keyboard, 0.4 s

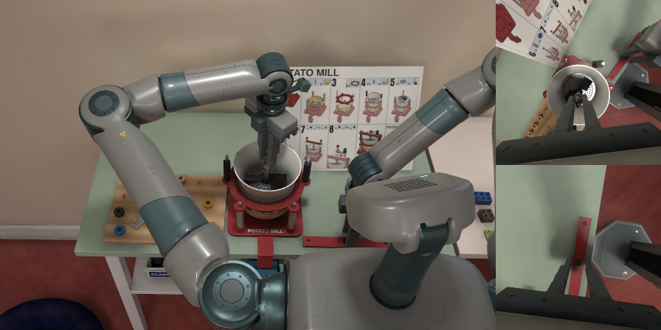R 273 1097 697, 0 100 0, -3 0 -100, 37. L 61 926 813, 0 100 0, 64 0 -77, 19. Base. Camera 1131, 1 76 65, 100 -1 0

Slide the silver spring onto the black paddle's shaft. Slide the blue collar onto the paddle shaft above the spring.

L> f25 s1 x10
